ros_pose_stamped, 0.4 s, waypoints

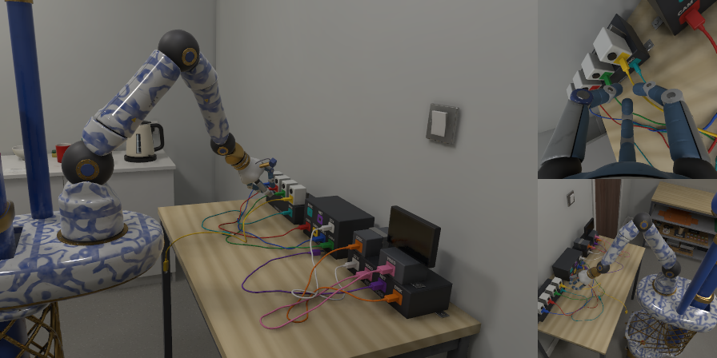R 603 197 128, 70 21 -68, -65 -21 -73, 18, tips 0 -16 146, 15 9 146, -14 8 146. Base. Camera 59 -1050 547, 38 88 -27, 92 -39 4
pose: {position: {x: 0.6032, y: 0.1971, z: 0.1283}, orientation: {x: -0.741, y: 0.541, z: -0.241, w: 0.316}}
gripper: {position: 0.0177}
thumb: {thumb_x: 0.0000, thumb_y: -0.0164, thumb_z: 0.1462}
index: {index_x: 0.0152, index_y: 0.0089, index_z: 0.1458}
middle: {middle_x: -0.0144, middle_y: 0.0081, middle_z: 0.1460}
base: {forward: 0.0000, left: 0.0000, turn_left: 0.000}

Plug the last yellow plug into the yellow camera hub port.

pose: {position: {x: 0.5187, y: 0.1827, z: 0.1233}, orientation: {x: -0.881, y: 0.275, z: -0.118, w: 0.366}}
gripper: {position: 0.0039}
thumb: {thumb_x: 0.0000, thumb_y: -0.0152, thumb_z: 0.1474}
index: {index_x: 0.0132, index_y: 0.0075, index_z: 0.1465}
middle: {middle_x: -0.0125, middle_y: 0.0078, middle_z: 0.1465}
